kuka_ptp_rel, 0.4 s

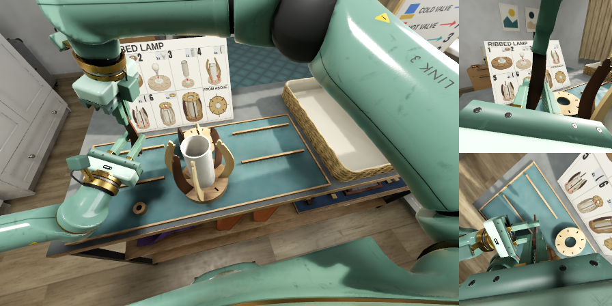R joints 114 -9 -97 67 129 -87 35, 504 153 244, 11 23 -97, 91 -41 1, 5. L joints 77 60 -111 128 -35 -67 121, 509 161 171, 91 -42 1, -41 -88 -26, 25. Torso joints 279. Base. Camera 161 -16 523, 56 -13 -82, -23 -97 0

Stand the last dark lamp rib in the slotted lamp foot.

R: GRIP(0.0)
L: PTP_REL {A1 0.16, A2 0.14, A3 -0.08, A4 -0.04, A5 -0.29, A6 0.45, A7 0.02}
L: GRIP(46.4)
